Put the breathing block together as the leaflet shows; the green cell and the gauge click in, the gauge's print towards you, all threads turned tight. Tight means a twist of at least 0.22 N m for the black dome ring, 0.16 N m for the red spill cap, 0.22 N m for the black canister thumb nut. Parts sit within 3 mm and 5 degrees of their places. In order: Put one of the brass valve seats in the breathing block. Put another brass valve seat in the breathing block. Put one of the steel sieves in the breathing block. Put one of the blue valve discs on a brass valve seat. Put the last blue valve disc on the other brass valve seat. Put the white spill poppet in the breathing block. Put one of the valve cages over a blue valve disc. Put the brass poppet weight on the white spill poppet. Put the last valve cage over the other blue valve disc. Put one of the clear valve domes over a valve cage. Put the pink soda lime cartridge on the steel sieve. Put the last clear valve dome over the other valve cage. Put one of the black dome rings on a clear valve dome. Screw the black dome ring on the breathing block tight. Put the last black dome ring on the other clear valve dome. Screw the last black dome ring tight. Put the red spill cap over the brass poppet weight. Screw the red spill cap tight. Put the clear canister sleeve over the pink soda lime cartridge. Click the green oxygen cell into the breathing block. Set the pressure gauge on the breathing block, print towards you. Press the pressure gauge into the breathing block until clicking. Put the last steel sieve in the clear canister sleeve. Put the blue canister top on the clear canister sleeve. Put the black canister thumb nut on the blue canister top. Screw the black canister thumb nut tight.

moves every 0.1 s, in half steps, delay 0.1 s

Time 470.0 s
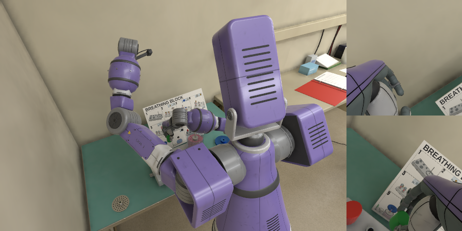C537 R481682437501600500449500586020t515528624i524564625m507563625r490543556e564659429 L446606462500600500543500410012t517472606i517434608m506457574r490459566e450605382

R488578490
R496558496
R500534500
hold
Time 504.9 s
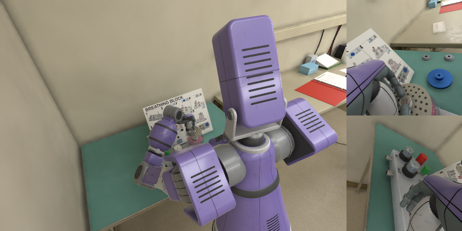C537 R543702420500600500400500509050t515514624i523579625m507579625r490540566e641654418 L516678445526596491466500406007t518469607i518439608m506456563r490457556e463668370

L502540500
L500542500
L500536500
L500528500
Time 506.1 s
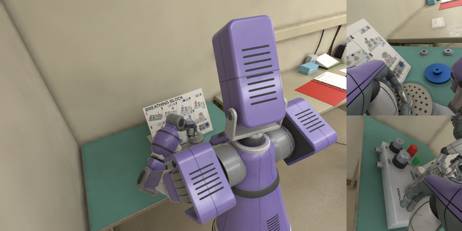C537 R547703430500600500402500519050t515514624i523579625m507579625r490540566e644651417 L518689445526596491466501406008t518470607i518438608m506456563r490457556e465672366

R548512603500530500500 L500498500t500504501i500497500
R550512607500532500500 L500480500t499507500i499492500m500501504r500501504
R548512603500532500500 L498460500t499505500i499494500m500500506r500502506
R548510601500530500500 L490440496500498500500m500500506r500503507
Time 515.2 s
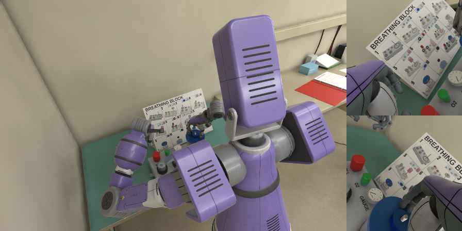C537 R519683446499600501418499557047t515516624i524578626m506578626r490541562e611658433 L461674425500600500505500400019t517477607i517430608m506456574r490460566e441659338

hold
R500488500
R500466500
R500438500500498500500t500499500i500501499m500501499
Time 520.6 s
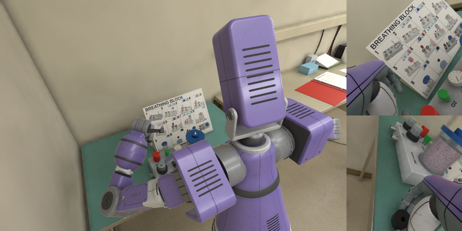C537 R569722435501600500400501508032t515522624i524569626m506569625r490541566e655648405 L461674425500600500505500400019t517477607i517430608m506456574r490460566e441659338

Rt500499500i500499500m500494500
Rt500504499i500497499m500498499
Rt501513497i499494498m500496498r500500498
Rt502520495i499491497m500494497r500500497
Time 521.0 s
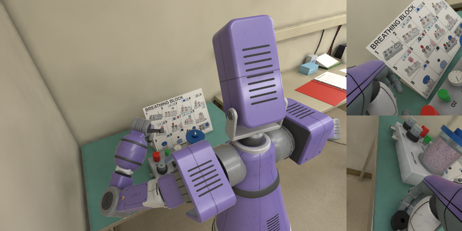C537 R569722435501600500400501508030t515521624i524567626m506566626r490541566e655648405 L461674425500600500505500400019t517477607i517430608m506456574r490460566e441659338

R500498500r500500497
R498482500500496502500i499490498m499492497r500500497
R496462500500492502500t502518496r500500497
R488436496500486500500
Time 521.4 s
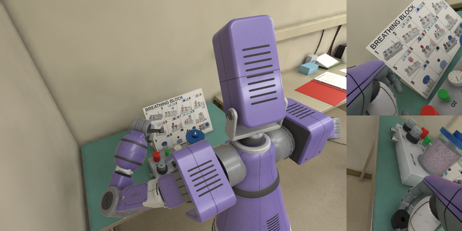C537 R569720435500600500400500507028t515524624i524567626m506566625r490541561e655647405 L461674425500600500505500400019t517477607i517430608m506456574r490460566e441659338

R476418490500480500500t502519496i498489497r500501497
R460414483500476500500t502519495m500492497
R446416477500476500500t502520495m500491497r500501497
R436416479500474500500
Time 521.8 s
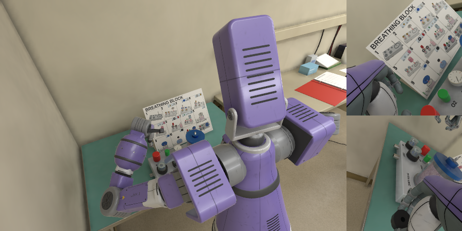C537 R563704432500600500400500493028t515524624i524567626m506566625r490542558e655643409 L461674425500600500505500400019t517477607i517430608m506456574r490460566e441659338

R430416485500474500500r500501498
R426420499498474500500
R424424512498474500500
R422428526500474500500
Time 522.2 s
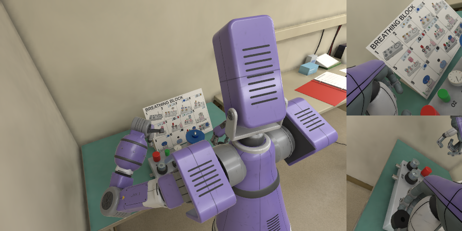C537 R549687430500600500403500475027t515524624i524567626m506566625r490543556e643652417 L461674425500600500505500400019t517477607i517430608m506456574r490460566e441659338

R421432534500474500500
R421436540500474500500
R421438544500474500500
R427442543500476500500
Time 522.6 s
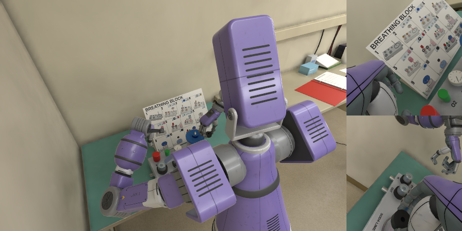C537 R533674437500600500410500457027t515524624i524567626m506566625r490543556e620655431 L461674425500600500505500400019t517477607i517430608m506456574r490460566e441659338

R433448541500478502500
R449474531500482502500
R466500521502486500500
R484510510502492500500
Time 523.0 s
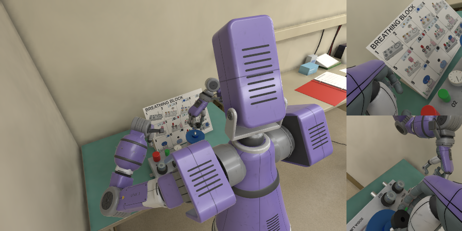C537 R520666444500600500417500444027t515524624i524567626m506566625r490543556e601650440 L461674425500600500505500400019t517477607i517430608m506456574r490460566e441659338

hold
hold
hold
R498514500
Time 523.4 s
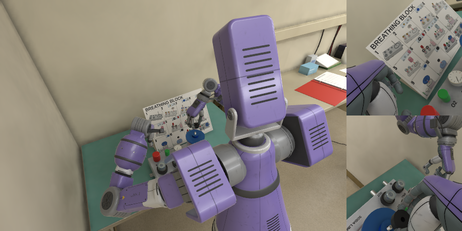C537 R519667445500600500418500442027t515524624i524567626m506566625r490543556e598650440 L461674425500600500505500400019t517477607i517430608m506456574r490460566e441659338

R498528500498500498500
R498538498
R496538498498500498500
R498534498
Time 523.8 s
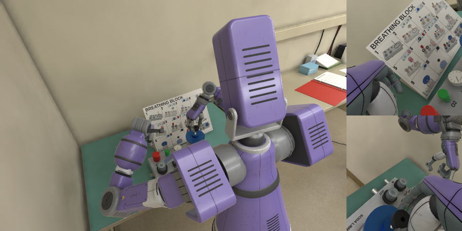C537 R519672445501600499418500442027t515524624i524567626m506566625r490543556e599652439 L461674425500600500505500400019t517477607i517430608m506456574r490460566e441659338

R500530500
R500518500
hold
hold
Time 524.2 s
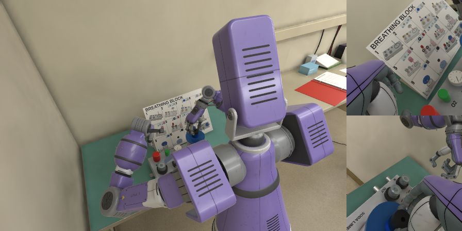C537 R518677445501600499418500442027t515524624i524567626m506566625r490543556e599655438 L461674425500600500505500400019t517477607i517430608m506456574r490460566e441659338

hold
Re514480510
Re524458520
Re530444523
Re526442521
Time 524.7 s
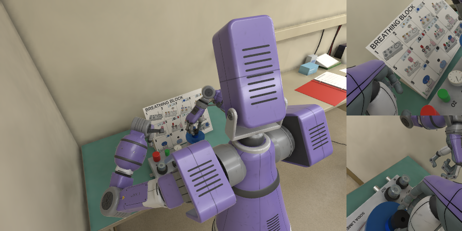C537 R518677445501600499418501442027t515524624i524567626m506566625r490543556e601650440 L461674425500600500505500400019t517477607i517430608m506456574r490460566e441659338

Re522442518
Re518440516
Re514442514
Re510442512
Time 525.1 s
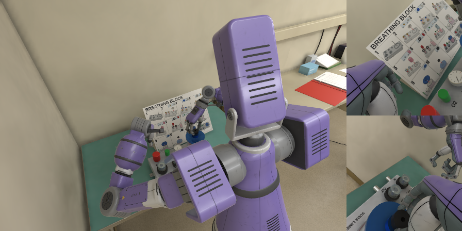C537 R518677445501600499418501442027t515524624i524567626m506566625r490543556e605639444 L461674425500600500505500400019t517477607i517430608m506456574r490460566e441659338

Re508442512
R502502500e504454508
Re502478504
hold
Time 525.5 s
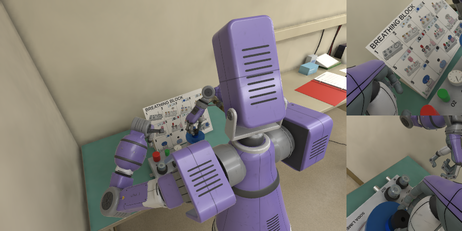C537 R518677445501600499418501442027t515524624i524567626m506566625r490543556e607627446 L461674425500600500505500400019t517477607i517430608m506456574r490460566e441660338

hold
R502502500500538500500
R500504500500576500500t502518495m500493497
R502502500500596500500t502517496i498490497
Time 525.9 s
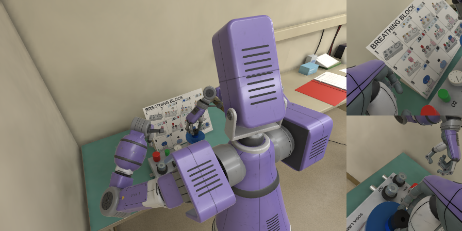C537 R518677445501600499410501456027t515524624i524567626m506566625r490543556e608626446 L461674425500600500505500400019t517477607i517430608m506456574r490460566e441659338

R502504500500594500500t502515497m500494498
R500504500500594500500t503514497i499491497e520506492
R500504500500594500500m500494498
R500504500500594502500t503514497i499492498
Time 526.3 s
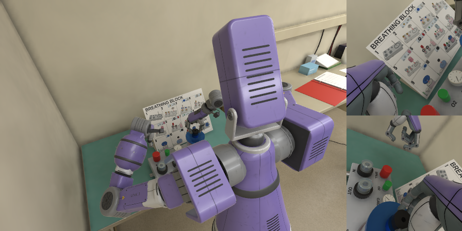C537 R518677445501600498402501520028t514524624i524566625m506566625r490543556e616624444 L461674425500600500505500400019t517477607i517430608m506456574r490460566e441659338

R498502500500598502500
R498502500500600500500
R498502500502600500500t504513497e422518516
R498502500502600500500e410506516
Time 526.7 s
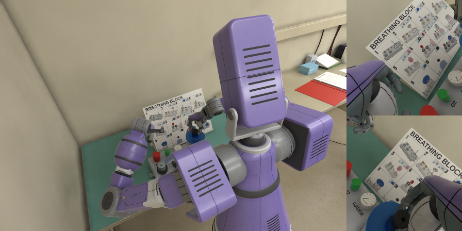C537 R518677445499600498436501577028t514523624i524566625m507566625r490543556e610629445 L461674425500600500505500400019t517477607i517430608m506456574r490460566e441659338

R498502500502598500500t503512498i499493499m500495499
R498502500502572500500t501505499i499497499m500498499
R496502500500538500500t499500500i500501500m500501500
Rt501499500i500502500m500501500
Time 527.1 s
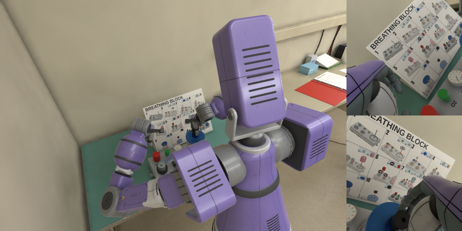C537 R518677445498600500487500599029t513522624i524566625m507567625r490543556e594631447 L461674425500600500505500400019t517477607i517430608m506456574r490460566e441659338

R498502500500496500500t501499500i500502500m500502500
R498500500500458500500t502499500i500503500m500503500e538486501
R498500500500418500500t501496500i500505500m500505500
R500498500500392502500t501495500i500507500m500507500r500498505
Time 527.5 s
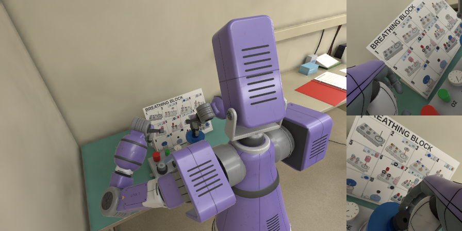C537 R518678445499600499471501596034t513520624i524569625m507570625r490543556e595631447 L461674425500600500505500400019t517477607i517430608m506456574r490460566e441660338

R502498498500388502500t501497500m500505500r500499505e596476484
R502498500500390502500t501500500r500500506
R500498500500396502500r500499505e552468489
R500500500498406502500r500499505
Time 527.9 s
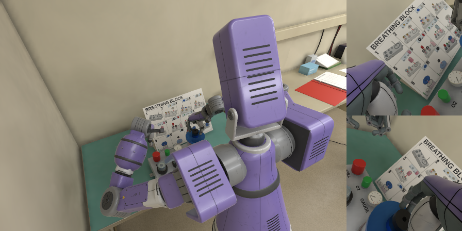C537 R518678445501600499412501548043t514517624i524576625m507575625r490542562e613626445 L461674425500600500505500400019t517477607i517430608m506456574r490460566e441659338

R498496502498410502500r500499503
R498496502498410502500
R498498502500408502500
R500500500500404502500
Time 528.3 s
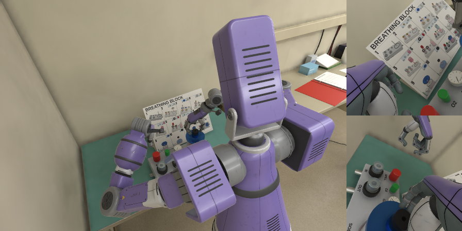C537 R518677445501600498401501487043t514518624i524576625m507576625r490540566e615622444 L461674425500600500505500400019t517477607i517430608m506456574r490460566e441660338

R500500500500396502500
R500500498498390500500e418512514
R500500498500386500500
R500498500500386500500
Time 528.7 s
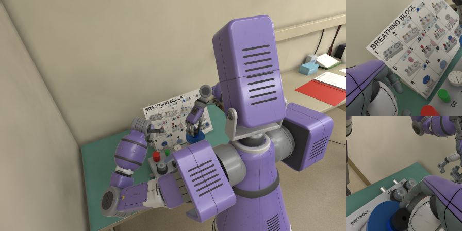C537 R518678445502600499435500424043t514518624i524576625m507576625r490540566e603626447 L461674425500600500505500400019t517477607i517430608m506456574r490460566e441659338

R500500500500384500500e390488502
R500500500502386500500
R500500500502402500500t501505500i500495500m500495500
R500500500502436498500e442490491
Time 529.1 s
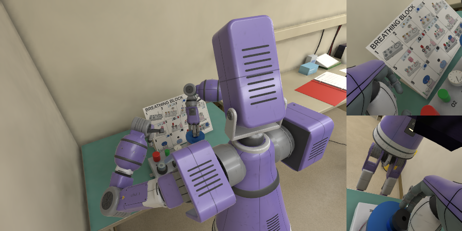C537 R518677445500600500509500400043t515518624i524575625m507575625r490540566e583625447 L461674425500600500505500400019t517477607i517430608m506456574r490460566e441660338

R502500502502468498500i500495500m500495500
Rt500504500i500495500m500495500
Ri500495500m500495500
Rt500504500i500499500m500501500
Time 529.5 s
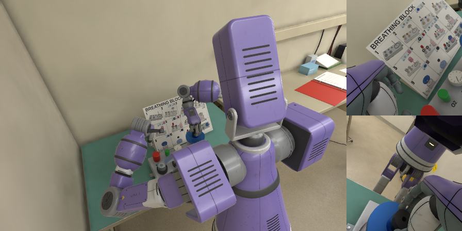C537 R519677445501600500530500405031t515523624i524569626m507569625r490540566e575624446 L461674425500600500505500400019t517477607i517430608m506456574r490460566e441659338

Ri499498499m500499499
R500502502500522500500t501508498i499496498m500496498r500500498
R500502502500564500500t501509498i499494499m499494499r500500497
R500502500500596500500t501507498i500495499m499495499r500500497e582506510
R500500500500606500500t501507498i499494499r500500497
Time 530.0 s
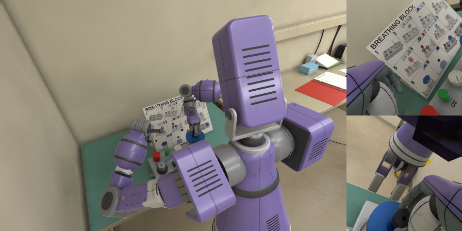C537 R518677445501600500511500401029t515525624i524569625m506569625r490540564e579625447 L461674425500600500505500400019t517477607i517430608m506456574r490460566e441659338

R500500500500606500500t501509498m500495498r500500497
R500502502500608500500t501511498i499493499m500494498r500500497e602496496
R500500502500610500500r500501497
R500500502500610502500r500501497
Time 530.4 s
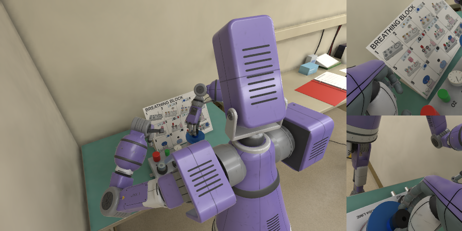C537 R518677445502600500441501420029t515525624i524569625m506568625r490540560e599625447 L461674425500600500505500400019t517477607i517430608m506456574r490460566e441659338

R498500502500604502500e574474487
R498500500500592502500
R498502500500588502500r500501499
R500502500500584500500e522494494
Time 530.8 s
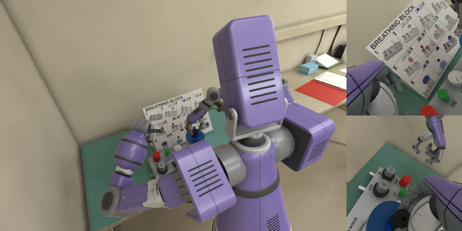C537 R518677445501600499402501479028t515524624i524568626m506568625r490541557e614620445 L461674425500600500505500400019t517477607i517430608m506456574r490460566e441660338

R500502500500584500500
R500502502500592500500
R498502502500600500500
R498502502500608500500
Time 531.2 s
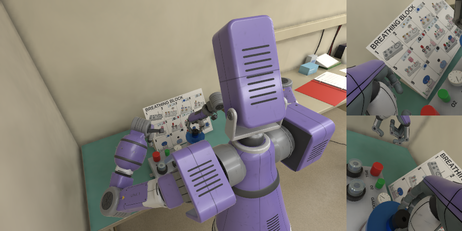C537 R518677445500600498407501537028t514524624i524568625m506568625r490542557e616620444 L461674425500600500505500400019t517477607i517430608m506456574r490460566e441659338

R498502502500608500500t503512497m500496499r500501499e422518516
R498502502502610500500
R500502502502610498500
R500500502500590498500t502507499i499498499m500498499e408514504
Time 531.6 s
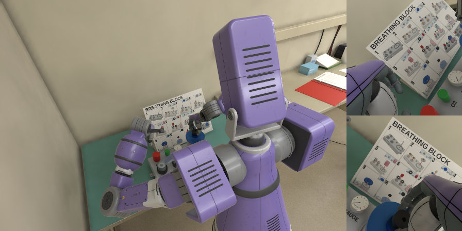C537 R518677445498600499458500591029t514523624i524567625m506567625r490543556e602624447 L461674425500600500505500400019t517477607i517430608m506456574r490460566e441659338

R498500502500558498500t500501500i500500499m500500499
R500500500t500499500i500501500m500501500e472486501
R502500498500502498500t501499500i500502500m500502500e492480502
R502500498500474498500t501499500i500503500m500502500e520476502
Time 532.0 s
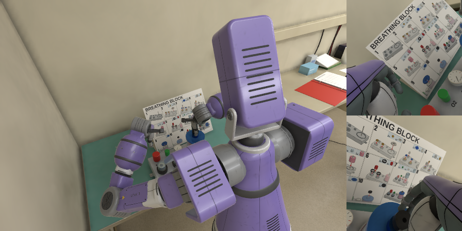C537 R518677445497600500500500600031t513522624i524568625m506568624r490543556e590625448 L461674425500600500505500400019t517477607i517430608m506456574r490460566e441659338

R502504498500434498500t501498500i500503500m500503500
R502500500500400500500t501496500i500506500m500505500r500498504
R504502500498388500500t501497500r500497506
R502500502500386500500m500503500r500497507
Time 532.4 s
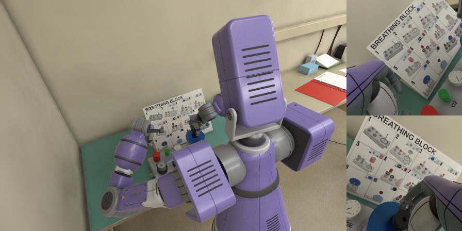C537 R518678445499600499462500593037t514520624i524572625m506572625r490543557e600621448 L461674425500600500505500400019t517477607i517430608m506456574r490460566e441659338

R500500502500394500500r500499506
R500500502498398500500
R500498502498404502500
R500498504498410502500r500500501
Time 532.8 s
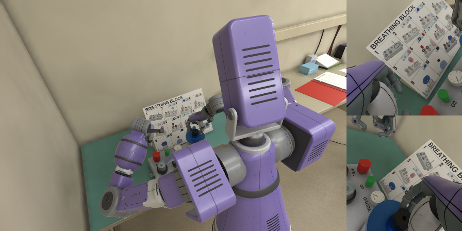C537 R519678445501600499409502541042t515518624i524575625m506575625r490540565e615619445 L461674425500600500505500400019t517477607i517430608m506456574r490460566e441659338

R500498504498416502500r500500501
R498500502498416502500e474502509
R498500500500410502500
R498498500500402502500
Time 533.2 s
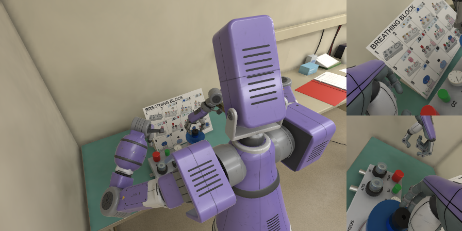C537 R519678445501600498402501481042t515518624i524575625m506575625r490540566e614618445 L461674425500600500505500400019t517477607i517430608m506456574r490460566e441659338

R498500500500392500500e422524514
R498500500500388500500
R498500500500386500500e394506508
R498502498500386500500
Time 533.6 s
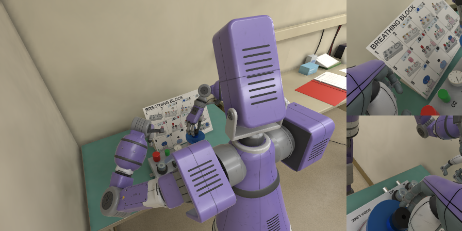C537 R519677446501600500440500420042t515518624i524575625m506575625r490540566e599622448 L461674425500600500505500400019t517477607i517430608m506456574r490460566e441659338

R498500498500386500500t500502500i500499500
R500500500502414498500t500505500i500496500m500496500e418494492
R500500500502448498500
R502498502502476498500t500504500i500496500
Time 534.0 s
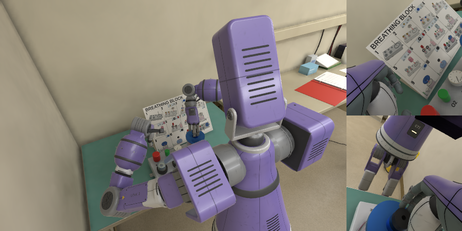C537 R518678445501600499509499400039t515520624i524574625m506574625r490540566e580623447 L461674425500600500505500400019t517477607i517430608m506456574r490460566e441659338

Rt500504500i500496500m500496500
Rt500504500i500499500
Rt500504500i500501500m500501500
R500502502502502500500t501500500i500499500m501500500
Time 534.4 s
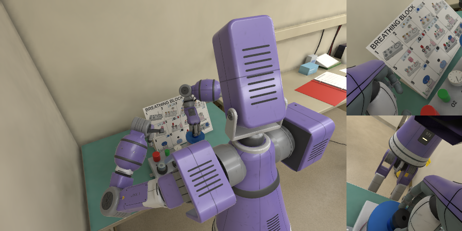C537 R518677445501600500519500402031t515525624i524571625m506570625r490540566e577622446 L461674425500600500505500400019t517477607i517430608m506456574r490460566e441659338

R500502500500532500500t501504499i499496499m500497499r500500499
R500502500500572500500t501508498i499493499m500494499r500500497e564502509
R502502502500600500500t501512497i499493499m500494499
R504500500500604500500r500500497
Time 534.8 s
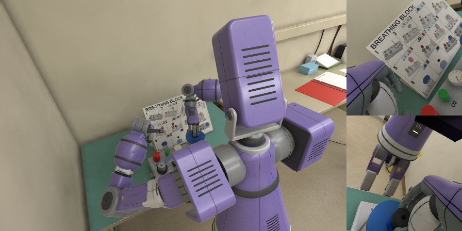C537 R518678445502600500496500400029t515526624i524571625m506570625r490540565e583623447 L461674425500600500505500400019t517477607i517430608m506456574r490460566e441659338

R502500500500606500500i499493499m500495499r500500497e604496498
R502500500500606500500
R502500500500606502500r500500497e590478486
R502500500500604502500t503512497
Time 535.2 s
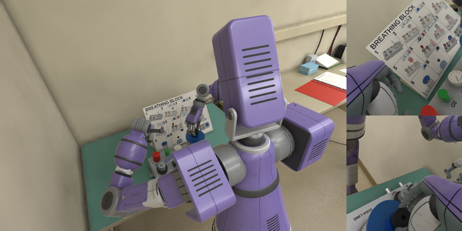C537 R518678446502600500430501429028t514527624i524570625m506569625r490540561e602622447 L461674425500600500505500400019t517477607i517430608m506456574r490460566e441660338

R500500498500594502500r500501497
R500502498500586502500
R500500498500580500500
R500502496498580500500r500501499
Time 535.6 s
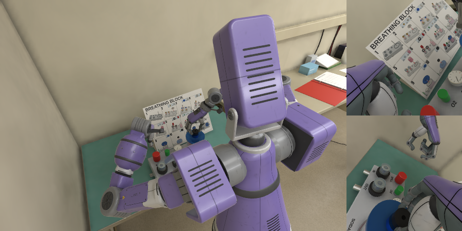C537 R519678445501600499401501488028t515526624i524570625m506569625r490541558e614616445 L461674425500600500505500400019t517477607i517430608m506456574r490460566e441659338

R500502496498584500500
R498502498500588500500
R498502498500598500500m500495498r500501499
R496500498500602500500
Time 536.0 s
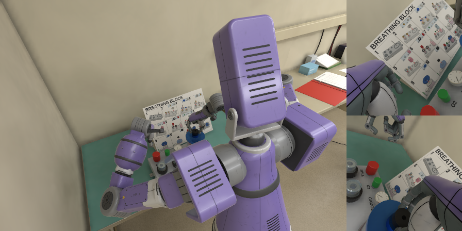C537 R519678445500600498411501545028t514526624i524570625m506569625r490542557e615616445 L461674425500600500505500400019t517477607i517430608m506456574r490460566e441659338

R496500500500606500500
R496500500502606498500e398514516
R496500500502608498500t504512498i499495499m500496499
R496500500502584498500t502506499i500498499m500498499
